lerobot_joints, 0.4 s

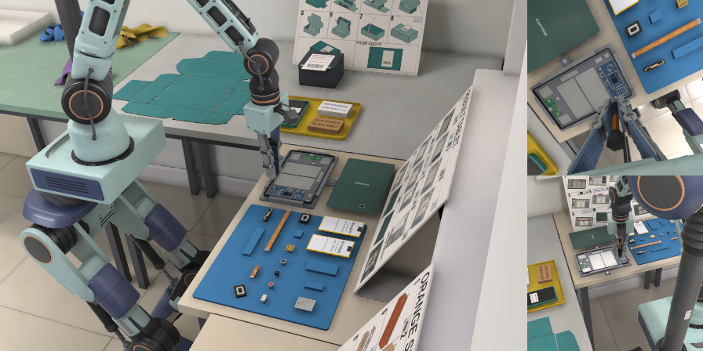R joints -31 21 -15 122 9 37 21, 415 120 849, 2 0 -100, -20 -98 -1, 11. Torso joints 282. Base. Camera 889 -959 1642, -35 75 -57, 93 37 -8
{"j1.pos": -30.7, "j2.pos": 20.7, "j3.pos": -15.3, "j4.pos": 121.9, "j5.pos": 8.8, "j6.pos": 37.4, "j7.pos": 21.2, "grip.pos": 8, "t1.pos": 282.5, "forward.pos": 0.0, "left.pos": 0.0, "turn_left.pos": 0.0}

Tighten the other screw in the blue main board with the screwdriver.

{"j1.pos": -19.9, "j2.pos": 20.6, "j3.pos": -2.9, "j4.pos": 121.1, "j5.pos": 2.5, "j6.pos": 38.2, "j7.pos": -24.0, "grip.pos": 4, "t1.pos": 282.5, "forward.pos": 0.0, "left.pos": 0.0, "turn_left.pos": 0.0}
